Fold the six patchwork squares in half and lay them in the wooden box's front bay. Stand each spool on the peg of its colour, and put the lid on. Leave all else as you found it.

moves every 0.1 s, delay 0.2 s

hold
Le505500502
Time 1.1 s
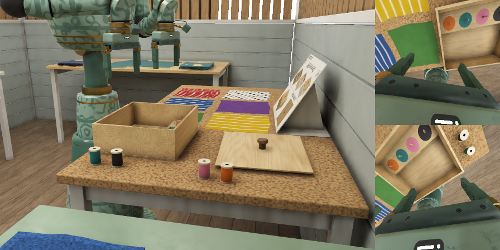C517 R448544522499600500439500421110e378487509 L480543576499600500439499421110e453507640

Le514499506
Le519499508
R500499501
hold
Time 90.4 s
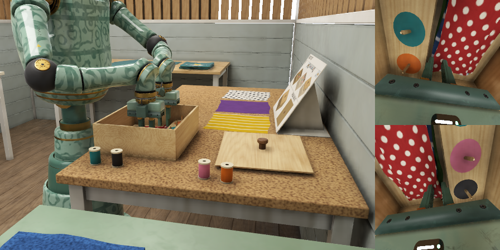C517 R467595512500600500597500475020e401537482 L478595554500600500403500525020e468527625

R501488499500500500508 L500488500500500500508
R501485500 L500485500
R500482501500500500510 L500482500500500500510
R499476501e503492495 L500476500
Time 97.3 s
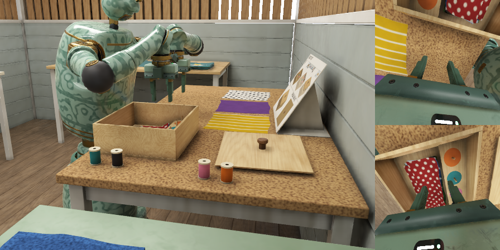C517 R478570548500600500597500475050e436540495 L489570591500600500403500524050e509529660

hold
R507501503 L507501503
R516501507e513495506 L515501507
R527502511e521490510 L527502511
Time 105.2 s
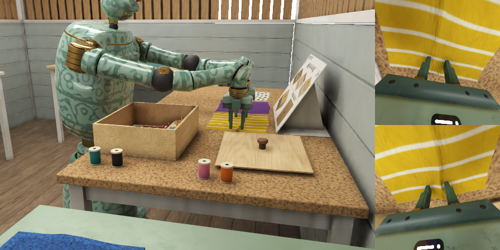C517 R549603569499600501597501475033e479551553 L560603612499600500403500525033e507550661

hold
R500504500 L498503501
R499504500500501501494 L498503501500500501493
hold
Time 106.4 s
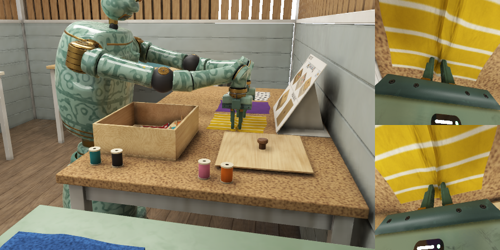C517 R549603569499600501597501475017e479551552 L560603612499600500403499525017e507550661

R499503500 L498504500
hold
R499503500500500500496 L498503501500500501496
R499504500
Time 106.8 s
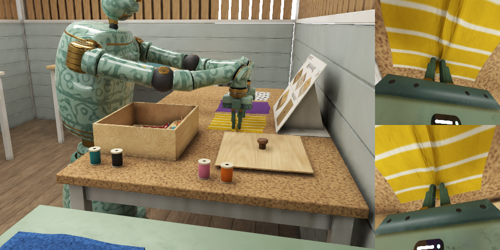C517 R549603569499600501597501475012e479551553 L560603612499600500403499525012e507550660

hold
L499504500
L499504500500500500495
hold
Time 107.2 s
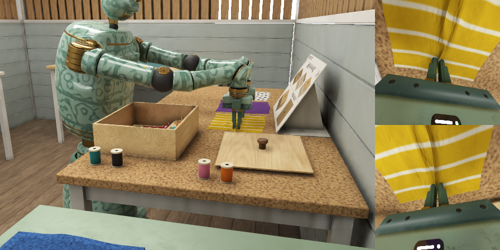C517 R549603569499600501597501475007e479551553 L560603612499600500403499525006e507550661

R499503500 L500503501
hold
R499504500
L499504501
hold
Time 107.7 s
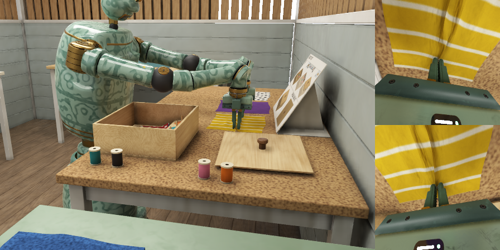C517 R549603569499600501597501475007e479551553 L560603612499600500403499525002e507550661

hold
hold
R499503500
hold
hold
R499504500 L500503501
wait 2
L500504501
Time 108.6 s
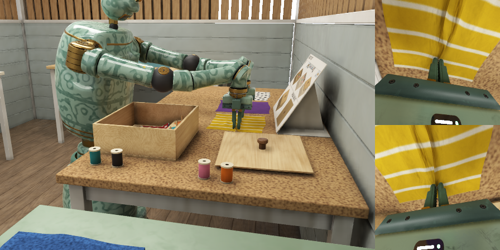C517 R549603569499600501597501475007e479551553 L560603612499600500403499525002e507551661

hold
R499503500
hold
R499504500
hold
L499503501
hold
L500504501
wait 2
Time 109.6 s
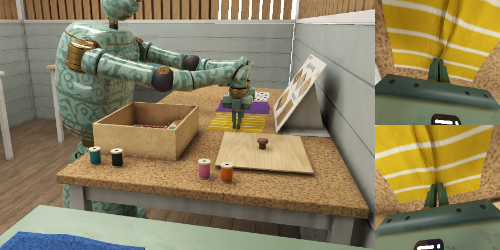C517 R549603569499600501597501475007e479551553 L560603612499600500403500525002e507551661

R499503500
hold
R499504500 L500503501
hold
hold
L500504501
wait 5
L500503501
hold
L500504501
R499503500
hold
R499504500
L500503501
hold
L500504501
hold
hold
hold
hold
L500503501
hold
R499503500 L500504501
hold
hold
hold
L500503501
R499502500 L500502501
R499501500 L500501501
R499499500 L500499501
R499496500 L500496501
R499491500500500500495 L500491501
R499482500 L499482500
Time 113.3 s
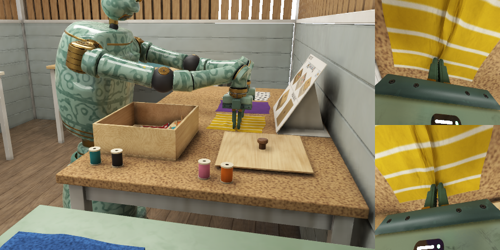C517 R549603569499600501597501475005e479551553 L560603612499600500403499525002e507551661

R499475499 L499475500
R499470500499500500500 L499470500
R499469500 L499470501
R499470500 L499470501
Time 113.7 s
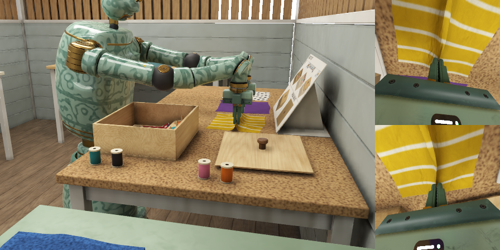C517 R549597569499600501597501475002e479549552 L560596612499600500403499525002e508548662

R499470500 L499471500
R499470500 L499471500
R498471501 L498470500
R495471501 L496471501
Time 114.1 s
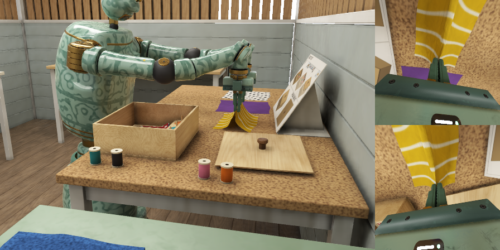C517 R549584569499600500597501475002e480542551 L560584612499600500403499525002e509542662

R493471502 L493471502
R489472502 L490472503
R487473503500500500500 L487473504
R485474504e496484484 L485474503500500500500
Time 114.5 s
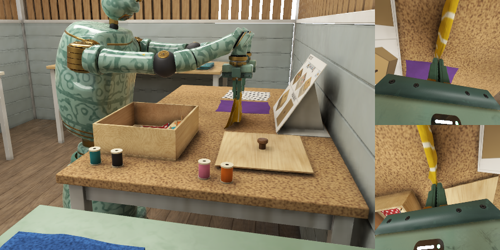C517 R547572569499600500597501475002e481536550 L559572612499600500403499525002e510535663

R484475504e495479483 L483475503e503482515
R482476504e494477482 L482476504e502478517
R480478505e492477482 L480477505
R477480505 L477479505
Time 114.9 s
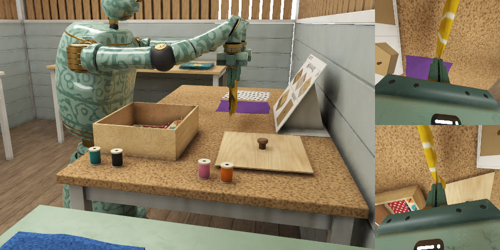C517 R542561571500600499597500475002e479530544 L553561614500600500403500525002e511530668

R475483506 L475482505
R474486506 L474485506e499481519
R473488506e490482483 L473488506e497482521
R472491507 L472491507
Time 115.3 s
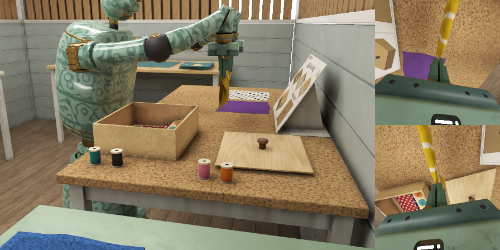C517 R533553573500600500597500475002e476522537 L544552616500600500403500525002e512522676

R471493507 L471493507
R471495507 L471494507
R470495507 L470495507
R470495507 L470495507
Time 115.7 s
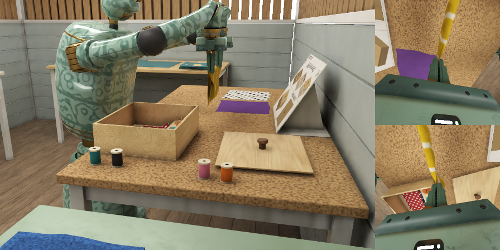C517 R522549576500600500597500475002e471516530 L533548619500600500403500525002e511516684

R471494507 L471495506
R474495506 L474495505
R478496505 L478496505
R484497504 L483496504
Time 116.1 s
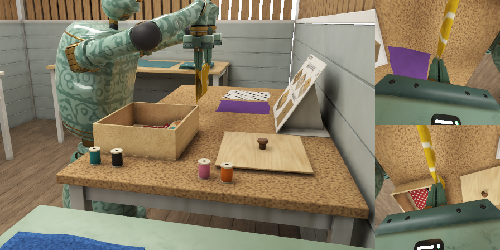C517 R510546579500600500597500475002e467512525 L521546622500600500403500525002e510512691

R489498503 L489498502e499498503
L494499501e500501501
Le501503499
R499499500
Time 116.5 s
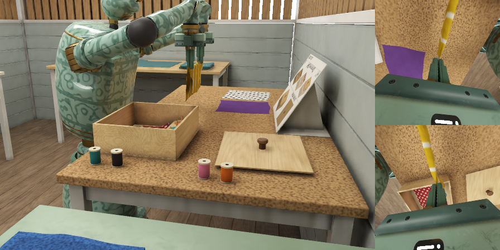C517 R503545581499600500597500475002e465509523 L514545624500600500403500525002e509510693

hold
hold
hold
hold
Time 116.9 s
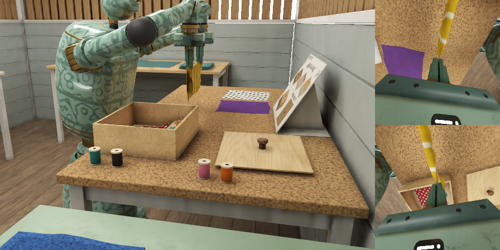C517 R503545581499600500597501475002e465509523 L514545624499600500403499525002e509511693

hold
L500499500
R502498500 L502497499
R505496499 L505496499
R509493498500500499500 L509494498
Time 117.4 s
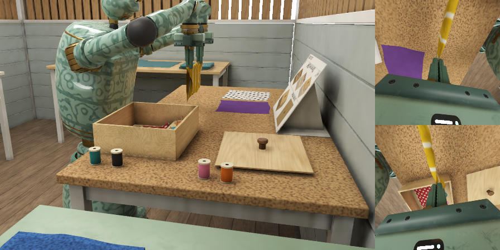C517 R503545581499600500597501475002e465509523 L514545624499600500403499525002e509511693

R511491498 L511492498500500499500
R511491498 L511491497
R510492498 L509492498
R507494498500500499500 L507494499
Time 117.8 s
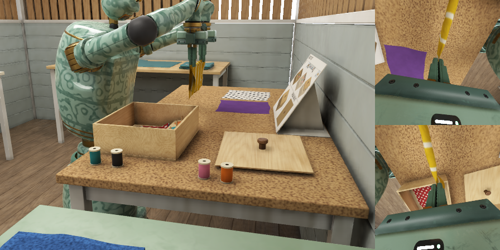C517 R506543580500600500597500475002e466508524 L518543623499600500403499525002e509510692

R505496499 L504496499
L502498499
hold
hold
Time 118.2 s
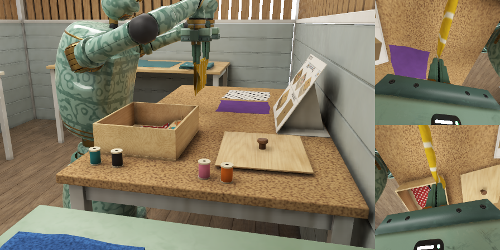C517 R510540579500600500597500475002e466507526 L521540622500600500403500525002e508508690

hold
hold
hold
hold
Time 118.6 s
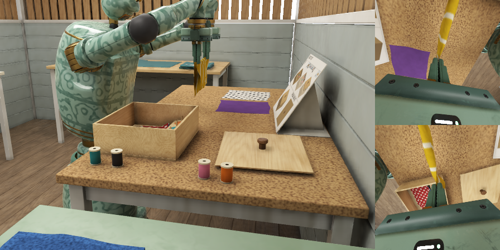C517 R510540579500600500597500475002e466507526 L521540622500600500403500525002e508508690

R498499500
hold
hold
hold
hold
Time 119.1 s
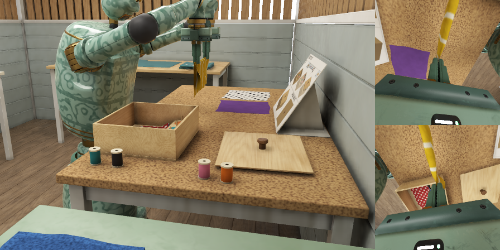C517 R509540579500600500597500475002e466507526 L521540622500600500403500525002e508508690

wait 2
B499496500
B497488500
B494479500
B492471500
B490464500
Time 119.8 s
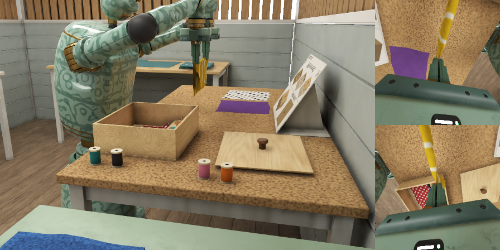C517 R508540577500600500597500475002e465507524 L520540620500600500403500525002e507508688

B489457500
B487451500
B486446500
B485444500
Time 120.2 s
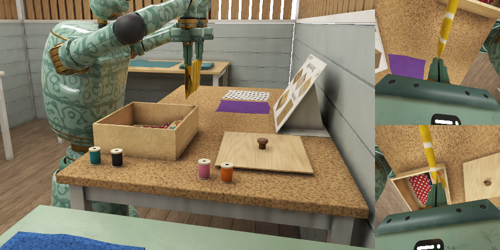C517 R500540562500600500597500475002e458507511 L512540605500600500403500525002e500508675

B485442501
B485442501
B485443500
B485447500
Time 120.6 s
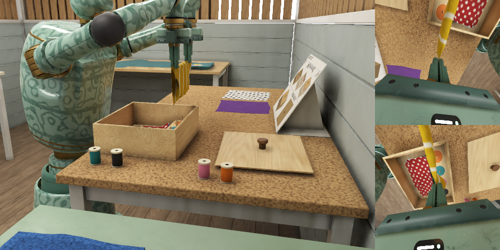C517 R488540541500600500597500475002e446507490 L500540584500600500403500525002e488508654

B487451500
B489456500
R501500501 B490462500
B492470500
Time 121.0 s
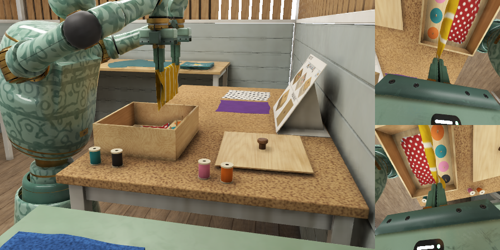C517 R477540522501600500597499475002e435507470 L489540564500600500403500525002e477508634

B494479500
B496487500
hold
hold
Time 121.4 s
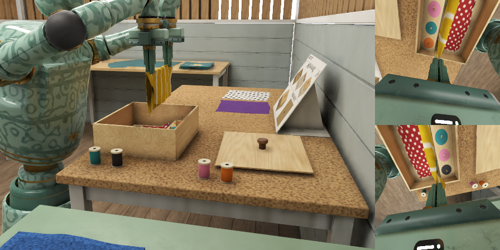C517 R471540511500600500597500475002e428507459 L483540554500600500403500525002e471508623

hold
hold
hold
hold
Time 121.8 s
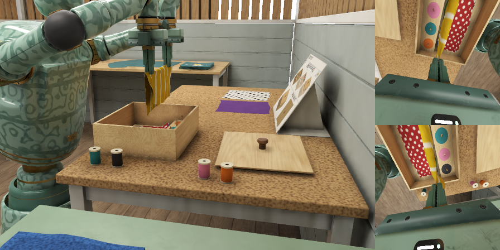C517 R471540511500600500597500475002e428507458 L483540554500600500403500525002e470508621

hold
hold
hold
R499504500 L499504500
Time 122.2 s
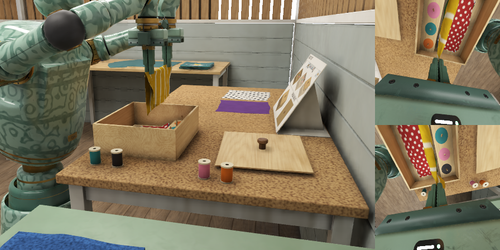C517 R471540511500600500597500475002e428507458 L483540554500600500403500525002e470508621

R500510499 L499509500
R500517499 L500516499
R500521499 L501521499
R500524499 L500525499
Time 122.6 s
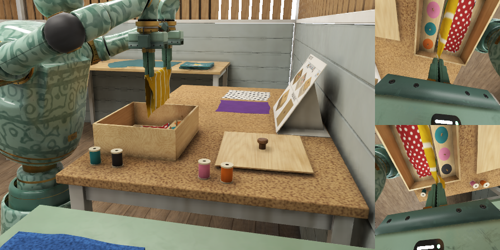C517 R471543511500600500597500475002e428508457 L482543553500600500403500525002e470510622

R500524499 L500524500
R500521500 L500521500
R500517500 L500517500
R500512500 L499513500
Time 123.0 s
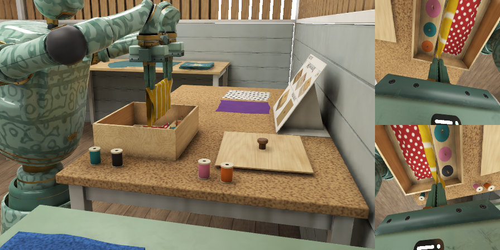C517 R472553510500600500597500475002e429515455 L483553553500600500403500525002e472516622

R499509500 L499508500
L499504500
hold
L499499500500501500500
